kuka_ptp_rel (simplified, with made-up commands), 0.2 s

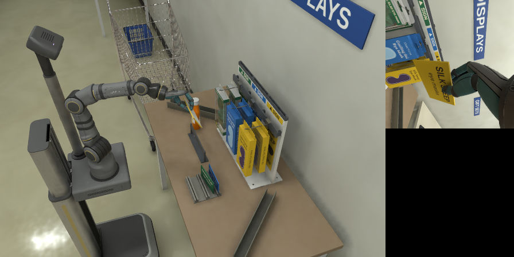R joints 45 -19 25 98 -7 28 -16, 489 -134 461, 41 -55 -73, 88 3 47, 0, tips 12 33 105, 20 46 105, 5 46 105. Torso joints 578. Base. Camera 227 -1182 1344, 19 71 -68, 96 -28 -3

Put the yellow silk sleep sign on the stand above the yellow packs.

PTP_REL {A1 0.13, A2 0.27, A3 0.16, A4 -0.16, A5 -0.15, A6 -0.04, A7 0.10}
GRIP(0.0)
SET_base({forward 4.0, left -2.0, turn_left 0.00})
